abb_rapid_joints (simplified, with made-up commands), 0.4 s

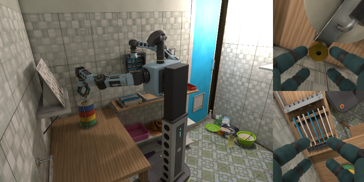R joints 118 19 -85 91 -63 103 113, 404 -20 450, 0 0 -100, -80 60 1, 22, tips 19 -19 131, 19 19 131, -19 19 131, -19 -19 131. L joints 77 45 -58 49 68 -101 -87, 582 446 257, 0 -1 -100, -7 100 -1, 30, tips 18 23 131, 19 -23 131, -19 -21 130, -19 21 130. Torso joints 756. Base. Camera -806 987 817, 71 -60 -37, -66 -75 -5
T_ROB_R: MoveAbsJ [117.7,19.4,-84.8,91.2,-62.8,102.8,112.7], v10, fine, tool0;
T_ROB_R: g_MoveTo 22.3;
T_ROB_R: Set_thumb [18.5,-19.1,130.7];
T_ROB_R: Set_index [18.6,19.4,131.3];
T_ROB_R: Set_middle [-18.6,19.1,130.8];
T_ROB_R: Set_ring [-18.6,-19.1,131.0];
T_ROB_L: MoveAbsJ [77.2,45.2,-57.7,48.8,67.9,-100.7,-87.2], v10, fine, tool0;
T_ROB_L: g_MoveTo 29.6;
T_ROB_L: Set_thumb [18.5,22.9,130.9];
T_ROB_L: Set_index [18.6,-23.0,131.3];
T_ROB_L: Set_middle [-18.6,-20.9,130.3];
T_ROB_L: Set_ring [-18.6,21.1,130.3];
Set_torso [755.9];
Set_base [0.0,0.0,0.0];

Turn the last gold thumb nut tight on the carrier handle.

T_ROB_R: MoveAbsJ [117.7,19.5,-84.8,91.2,-62.8,102.8,112.7], v10, fine, tool0;
T_ROB_R: Set_thumb [18.5,-19.9,130.8];
T_ROB_R: Set_middle [-18.6,18.5,130.8];
T_ROB_R: Set_ring [-18.6,-19.5,131.0];
T_ROB_L: MoveAbsJ [76.2,45.4,-55.1,48.0,66.1,-101.2,-58.3], v30, fine, tool0;
T_ROB_L: g_MoveTo 29.4;
T_ROB_L: Set_thumb [18.3,23.2,130.9];
T_ROB_L: Set_index [18.6,-22.8,131.3];
T_ROB_L: Set_middle [-18.6,-22.3,130.5];
T_ROB_L: Set_ring [-18.6,22.4,130.5];
